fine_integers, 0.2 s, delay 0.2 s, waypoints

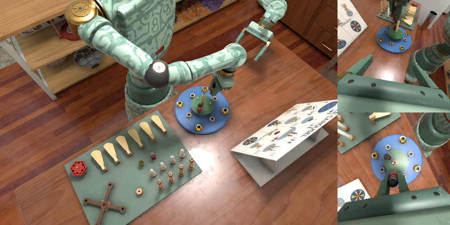R 460 -3 927, -14 -22 -97, -86 52 1, 20. L 455 255 944, -6 -77 -63, -100 9 0, 110. Base. Camera 716 -517 1765, -35 33 -88, 75 66 -5
45982,-335,92666,14284,-25239,1754,2041,45454,25519,94427,16078,-17553,7677,11000,0,0,0

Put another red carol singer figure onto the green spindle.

45927,-2,85322,14495,-25268,1824,0,45423,25549,94429,16076,-17550,7684,11000,8,65,6
